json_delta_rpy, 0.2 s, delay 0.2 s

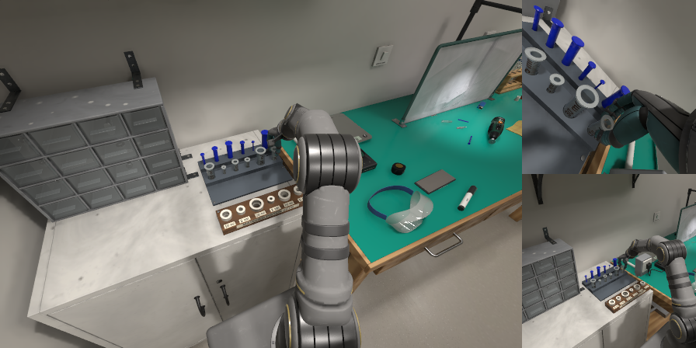R 582 -180 55, 0 0 -100, 100 -1 0, 19, tips 13 23 104, 20 54 105, 6 54 105. Base. Head -24 46. Camera 13 125 603, 63 -28 -72, -41 -91 0

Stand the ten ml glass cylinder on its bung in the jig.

{"arm": {"position": {"x": -0.1, "y": 0.2, "z": 5.6}, "grip": 0.00, "thumb": {"thumb_x": 0.0, "thumb_y": -0.7, "thumb_z": -0.8}, "index": {"index_x": 0.2, "index_y": 1.8, "index_z": -0.7}, "middle": {"middle_x": 0.0, "middle_y": 1.6, "middle_z": -0.7}}}
